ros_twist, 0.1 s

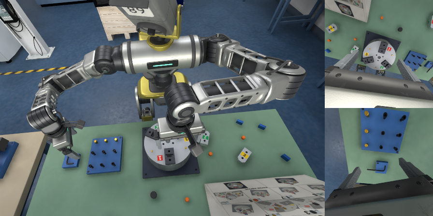R 300 -395 138, 0 0 -100, 95 32 0, 110. L 398 21 274, 0 0 -100, 6 -100 0, 110. Base. Camera 610 -21 757, -59 0 -81, 9 99 -6

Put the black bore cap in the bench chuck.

right_twist: {linear: {x: 0.059, y: 0.089, z: 0.004}, angular: {x: 0.01, y: 0.00, z: -0.04}}
right_gripper: {position: 0.072}
left_twist: {linear: {x: -0.032, y: 0.107, z: 0.009}, angular: {x: 0.00, y: 0.00, z: 0.31}}
left_gripper: {position: 0.110}
cmd_vel: {linear: {x: 0.000, y: 0.000}, angular: {z: 0.00}}
